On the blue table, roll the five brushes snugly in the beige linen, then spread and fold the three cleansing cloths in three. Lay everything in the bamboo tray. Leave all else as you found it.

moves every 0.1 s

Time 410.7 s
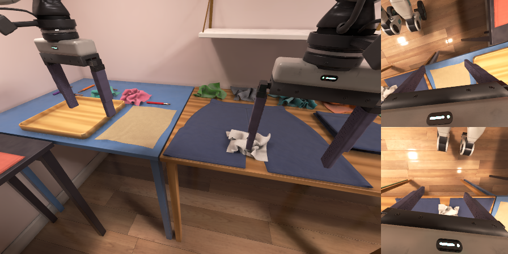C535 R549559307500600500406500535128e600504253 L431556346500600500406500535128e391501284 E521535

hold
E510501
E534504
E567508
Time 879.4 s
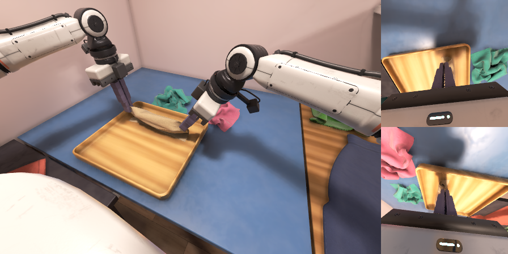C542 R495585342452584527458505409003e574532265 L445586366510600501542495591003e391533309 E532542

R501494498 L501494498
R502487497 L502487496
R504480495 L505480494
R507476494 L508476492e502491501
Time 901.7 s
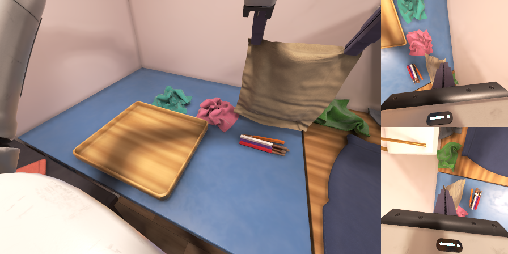C542 R587527340525579556467562428002e599500237 L543527360526579556533439572002e453492317 E532542

R497489493 L496490493
R497490493 L497491493
R497491494 L497490494
R497491494 L497491494
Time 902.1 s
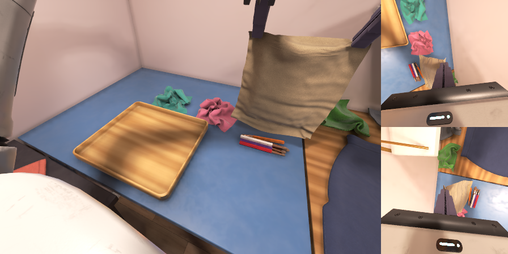C542 R586523337525579556467561428002e598497236 L541523357526579556533439572002e452490316 E532542

R498493495 L498494495
R499496497 L499496497
R499498499
L500499500
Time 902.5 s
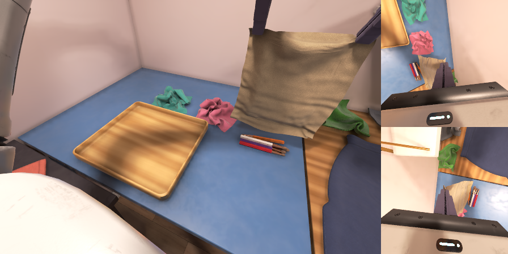C542 R585521335525579556467561428002e598496235 L541521356526579556533439572002e452490315 E532542

hold
hold
hold
hold
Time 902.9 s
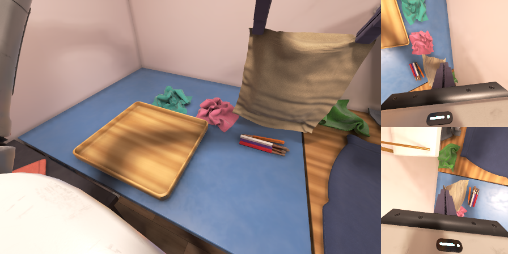C542 R585521335525579556467561428002e598496235 L541521356526579556533439572002e452489315 E532542

hold
hold
hold
hold
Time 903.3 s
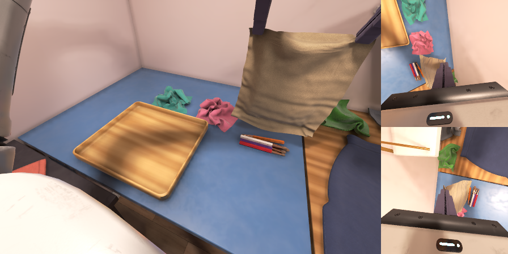C542 R585521335525579556467561428002e598496235 L541521356526579556533439572002e452489315 E532542

hold
hold
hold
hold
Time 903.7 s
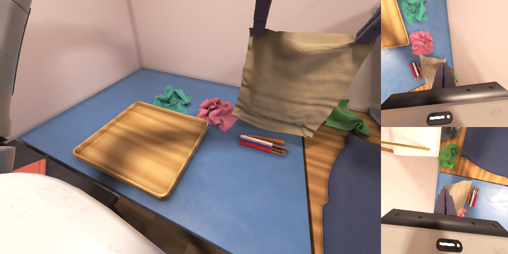C542 R585521335525579556467561428002e598496235 L541521356526579556533439572002e452489315 E532542

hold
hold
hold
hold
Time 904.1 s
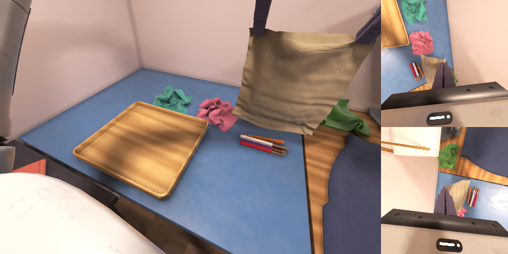C542 R585521335525579556467561428002e598496235 L541521356526579556533439572002e452489315 E532542

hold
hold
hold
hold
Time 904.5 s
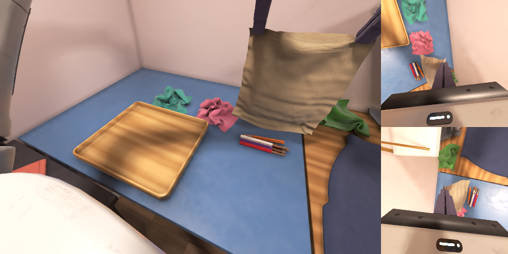C542 R585521335525579556467561428002e598496235 L541521356526579556533439572002e452489315 E532542

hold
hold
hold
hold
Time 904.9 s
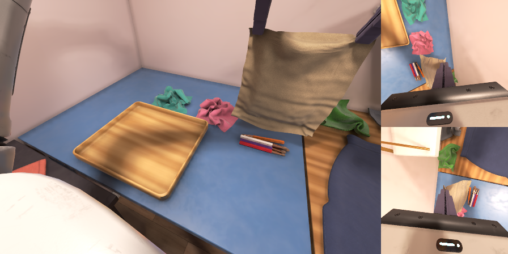C542 R585521335525579556467561428002e598496235 L541521356526579556533439572002e452489315 E532542

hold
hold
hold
R497500494 L497500494e496496497
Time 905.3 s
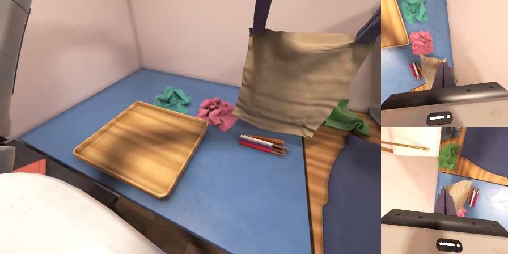C542 R585521335525579556467561428002e598496235 L541521356526579556533439572002e452489315 E532542

R494500488498500500500 L493500488499500500500
R489499480497500501500 L489499480497500501500
R486502475496500502500 L486502475495500502500
R486508473495500503500e505496490 L485507473494500503500
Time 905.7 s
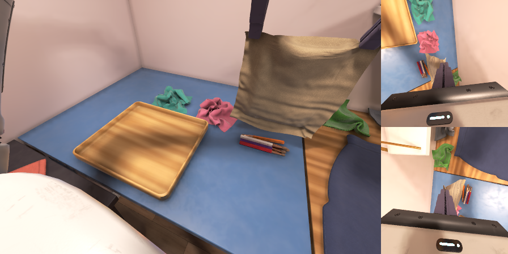C542 R580522326524582553466558426002e600495232 L535522346524582552534443574002e448488314 E532542

R485514474493500503500 L485514474494500503500
R487521476492500503500 L487522476493500503500
R488528478492500504500 L488528478492500504500e494504503
R489531478492500504500 L490530479492500504500e495504503
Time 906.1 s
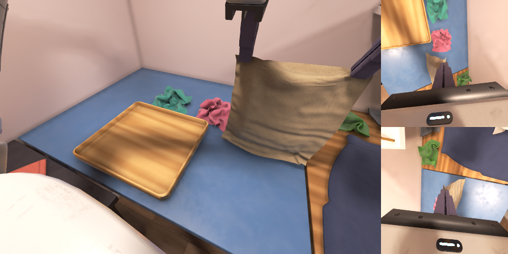C542 R574532315520588543463548420002e603496229 L530532336520588543537452580002e444489315 E532542

R490531478492500504500 L490530478492500504500e496506505
R489530478491500504500 L488531477491500504500e497508506
R489531476490500504500 L489531476490500505500e498508506
R489530475490500505500 L489530476490500505500e499508506
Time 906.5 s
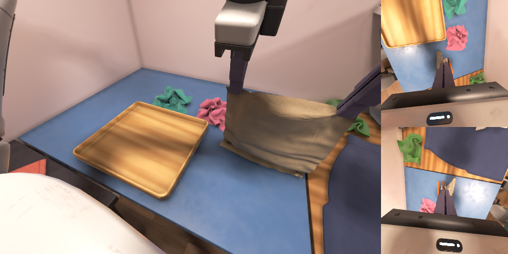C542 R569546305515594531461534415002e606500228 L525546326514594531540466585002e442492317 E532542

R489529475490500505500 L488529476490500505500e499508506
R489529475490500505500 L488529475490500504500
R488529475490500504500 L489529475490500504500
R488529475490500504500 L489528475490500505500
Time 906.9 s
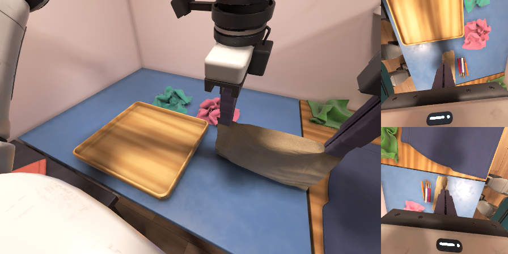C542 R564559294508598517459519411002e609505228 L520559315508598517541481589002e441496320 E532542

R488529475490500505500e505510501 L488528475490500505500
R488528475489500506500e505510501 L488528474489500505500
R488528475489500505500e504512503 L488528474489500505500
R488528475489500505500e504514503 L488529475489500505500
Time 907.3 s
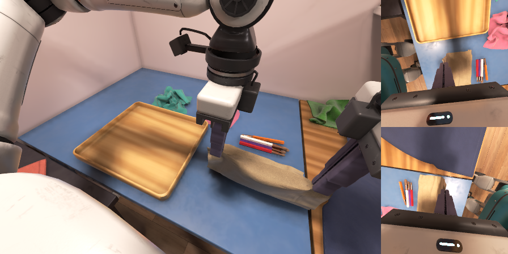C542 R559572282501600501458501409002e612510229 L515572303500600501542499591002e442501323 E532542

R488528475488500506500e504515504 L488528475488500505500
R488527475488500506500 L488527475488500506500
R489527474489500505500 L488527474488500506500
R489527473489500505500 L488527474489500505500e504514506
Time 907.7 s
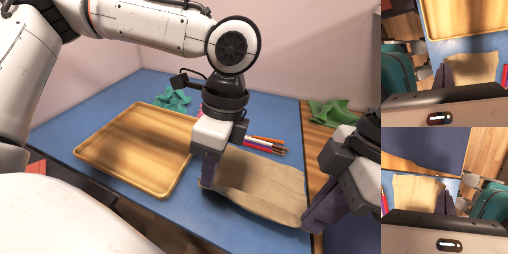C542 R554584271492598483459482411002e614517231 L509584292492598483541519589002e444508327 E532542

R488526474489500505500 L488526474489500505500
R487524474490500505500 L488523474490500504500
R488522475491500504500 L488522475491500504500
R491519480493500503500 L490519479493500503500
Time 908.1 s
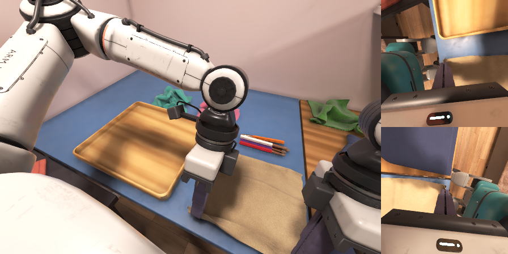C542 R549594260486594469460466415002e615525232 L504594280485594469539534585002e446515329 E532542

R493516485495500503500 L493516484495500502500
R495512490e501503499 L496512491
R498507495 L498508495
R499503498
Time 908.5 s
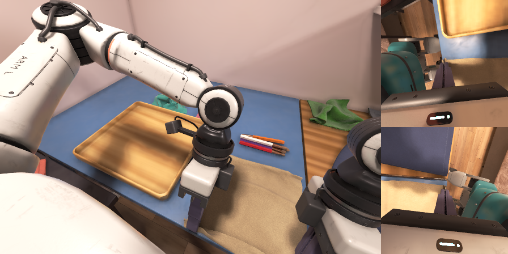C542 R547599256484593466461463416002e616527232 L502599276484593466539537584002e447519330 E532542

hold
hold
hold
R503495505501500499500 L502495505501500499500e499493498
R506489511504500498500 L505489511504500498500
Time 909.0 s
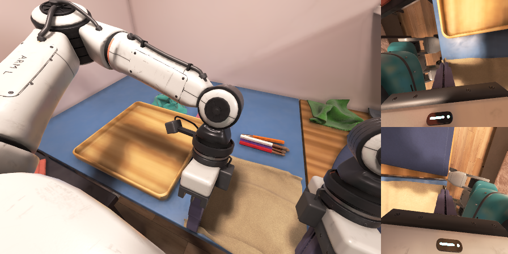C542 R547598257485593467461464416002e615527232 L503598277485593467539536584002e446518330 E532542

R509481517507500497500 L509481517507500497500
R512475522509500496500 L512475522509500496500
R513471527510500495500 L514471526510500496500
R514469529511500494500 L514470529511500495500
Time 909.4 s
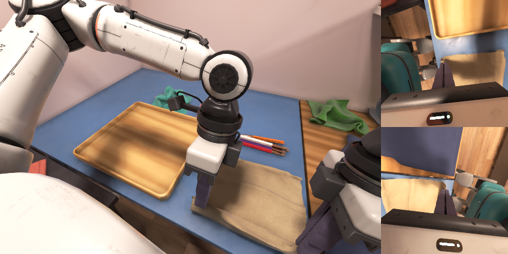C542 R552588266490597479459477412002e615521230 L508588287491597479541523588002e445511328 E532542

R514468529512500494500 L514469530512500495500e496479490
R514468529512500494500 L514468529512500495500e496479490
R515468530512500494500 L514467529512500495500e497482491
R514467530512500495500 L514467530513500494500e497484491
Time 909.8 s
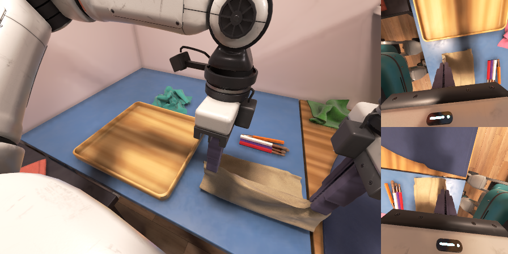C542 R558573279499600497458497409002e613513229 L514573300499600497542504591002e443503324 E532542

R514467530512500494500 L514467530513500494500e498485491
R513466529512500494500 L514467529512500495500e499486491
R513466528512500494500 L513466529512500495500e499486491
R513465528512500495500 L513465528512500494500e499488492
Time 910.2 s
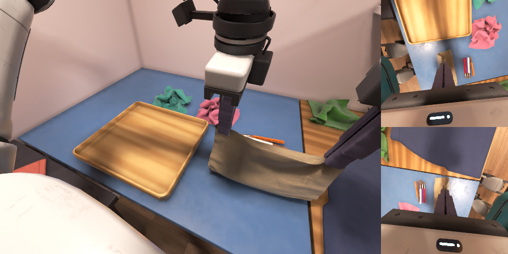C542 R564558292507599515459517411002e610506228 L520558313507599515541483590002e442496320 E532542

R513464528512500495500 L513464527511500495500e500488492
R513464527511500495500 L513464527511500495500e501488491
R513465527511500495500 L513465528511500495500
R513465528511500494500 L513465528511500495500
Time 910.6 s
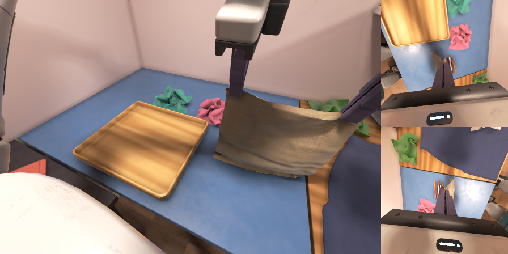C542 R570542305514594531460534415002e606500228 L526542325514594531539466585002e443491316 E532542

R513466530511500494500 L514466529511500495500
R514467531511500495500e491489502 L514468530511500495500
R515470532511500495500e491491502 L515470532511500495500
R515474533510500495500e491495505 L516473534511500495500
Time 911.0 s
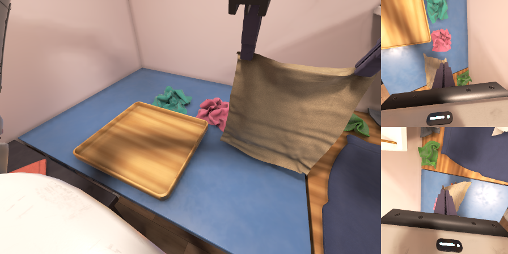C542 R576528318521586546464550422002e602496229 L532528339521587545536450579002e446489314 E532542

R517481535509500496500e492499509 L517480536510500495500
R517487537509500496500e494501510 L517487537509500496500
R517495538508500496500e495505512 L517496537507500496500
R517503536507500497500e496508513 L517503536506500496500
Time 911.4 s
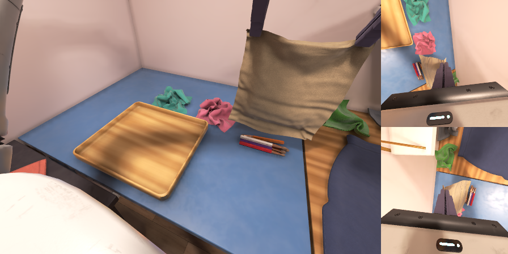C542 R584522334526579556467561428002e598496235 L539522355526579556533439572002e450489315 E532542

R514509531506500498500 L515510531505500497500
R511513524504500498500 L512513524504500498500
R507516516 L507516515503500499500e502506504
R503519508 L503518507e499505503
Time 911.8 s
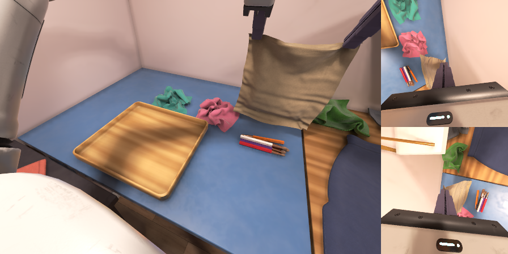C542 R589527345528575560469566432002e597500239 L544527366528575560531434568002e453493317 E532542

R500518500 L500517500500500500500e497504504
R498515494500500501500 L497515494498500500500
R494511487498500502500 L494511487497500501500
R491508481496500502500 L491508481496500502500
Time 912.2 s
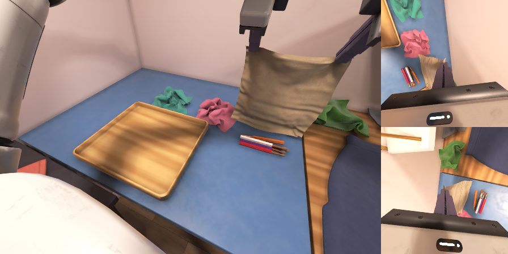C542 R588534343527576559468565432002e601503238 L543534364527576559532435569002e451494319 E532542

R489505477495500502500 L489505478496500502500
R489503476495500502500 L488504476496500502500
R489503475496500502500e504495489 L489503475496500502500
R489503475496500502500e504494489 L489503476496500502500e493494495
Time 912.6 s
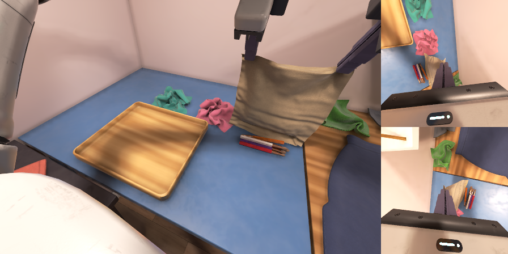C542 R583535333525580555466560428002e603501233 L538535353525580555533440572002e447493318 E532542

R489504477496500502500 L489503477495500502500
R490503479496500502500 L490503479496500502500
R493502484496500501500 L493503484497500502500
R495501489497500501500 L495501489
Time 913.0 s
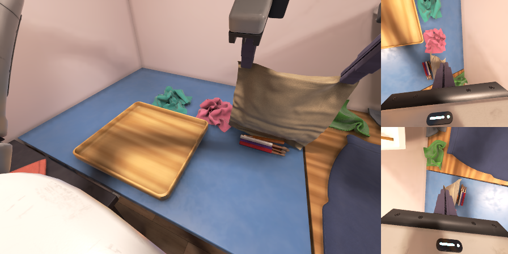C542 R579536323523583550465555425002e605500230 L534537344523583550535444576002e445492317 E532542

R497502495 L497501495499500501500
hold
L501500500499500500500
hold
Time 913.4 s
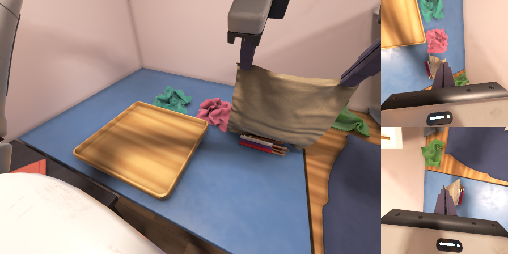C542 R578537322523584549465554424002e605500230 L534537343523584549535446576002e444492317 E532542

L500500500
hold
hold
hold
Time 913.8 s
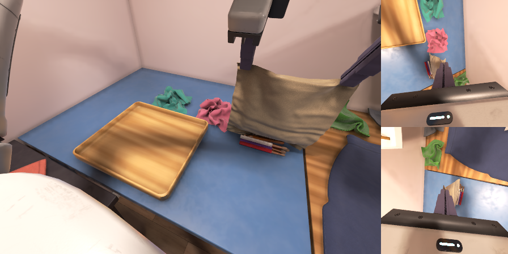C542 R578537322523584549465554424002e605500230 L534537343523584549535446576002e444492317 E532542

hold
hold
R498500496499500500500 L498500496
R496500491498500501500 L496500491498500501500
R493499486497500502500 L493499485497500502500
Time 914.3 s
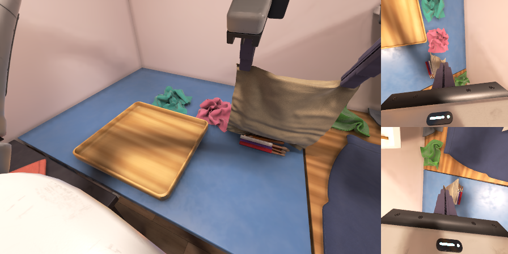C542 R577537320522585548464553423002e605500229 L533537341522585548535447577002e444492317 E532542

R491500481496500502500 L490500481496500502500
R489500478495500502500 L489501478495500502500e494496496
R488502477494500503500 L488502477494500503500e495496496
R488506476493500503500e500496495 L488506476493500504500e497498498
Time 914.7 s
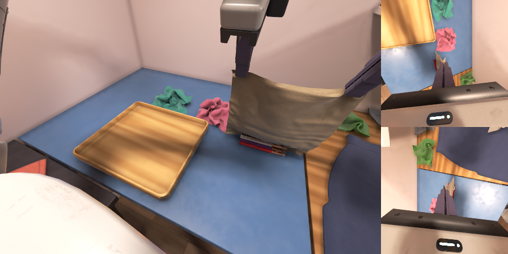C542 R573537311519589542463546420002e606499227 L528537332520588542537453580002e442490315 E532542

R488511476492500503500e501498496 L489511476492500504500
R488516476491500504500e503502498 L488516477491500504500
R489520477491500505500 L489520477491500504500
R490523477490500505500 L490522477490500504500
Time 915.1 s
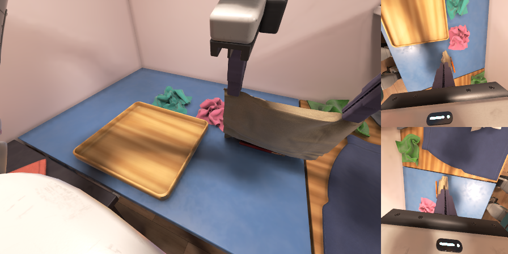C542 R568544300514594531460534415002e607500226 L523544321514594531539466585002e441491316 E532542

R490524478490500504500 L490524477490500505500
R490524479491500504500 L490525479491500505500
R491526480491500504500 L490526480491500504500
R491526480491500504500 L491526480491500504500e499508505
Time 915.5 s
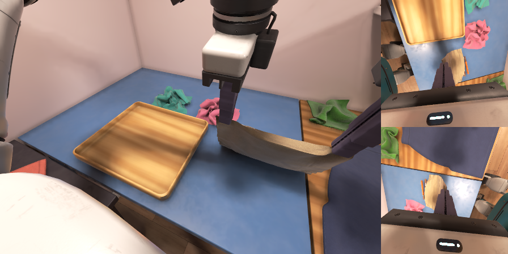C542 R563555291508598518459519411002e610504227 L519555312508598517541481589002e441495319 E532542

R490526481491500504500e504509501 L491526481491500504500e501507505
R491526481491500504500e505509501 L491525481491500504500
R491526481491500505500e505511502 L491526481491500504500
R491526481491500505500 L491526481491500504500
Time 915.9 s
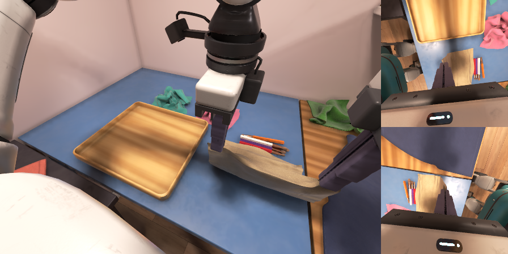C542 R559567282502600504458505409002e612509228 L515567303502600504542495591002e442499322 E532542

R491526480491500504500 L491526480491500504500
R491525480490500504500 L491525480490500504500
R491525481490500505500 L491525481490500505500
R491525481490500505500 L491525481490500505500
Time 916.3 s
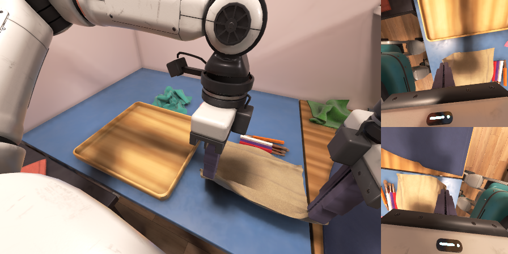C542 R555578274495599489458488410002e613515229 L511578294495599490542512590002e443506325 E532542

R491525480491500505500 L491525480490500504500e504513506
R490524479491500504500 L490524480491500504500
R490523479491500504500 L490523479491500504500
R490522480491500504500e502514503 L490522479491500504500
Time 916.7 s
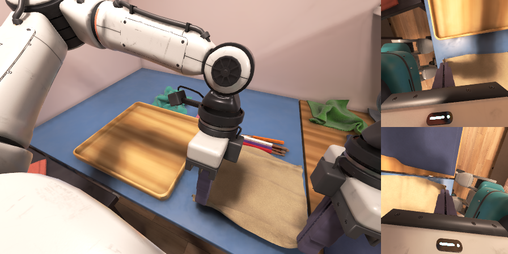C542 R551589264489596476459473413002e615523231 L506589285489596475540527587002e445512328 E532542

R491521480492500504500e502512501 L491520480492500503500
R492518483494500503500 L493518483494500502500
R494515487496500502500 L494515488496500502500
R497511492 L496511492
